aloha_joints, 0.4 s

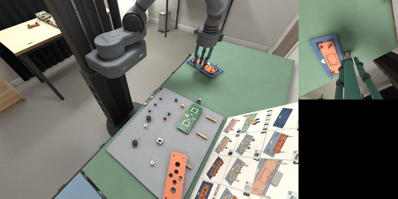R joints -74 47 33 108 -12 45 4, 421 318 66, 0 0 -100, 21 -98 0, 40. Torso joints 721. Base. Camera 605 -362 572, -41 47 -78, 79 61 -5
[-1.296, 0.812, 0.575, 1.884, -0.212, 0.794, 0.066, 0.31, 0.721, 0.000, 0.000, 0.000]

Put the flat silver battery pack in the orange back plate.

[-1.287, 0.669, 0.691, 1.672, -0.231, 0.895, 0.166, 0.24, 0.721, 0.000, 0.000, 0.000]
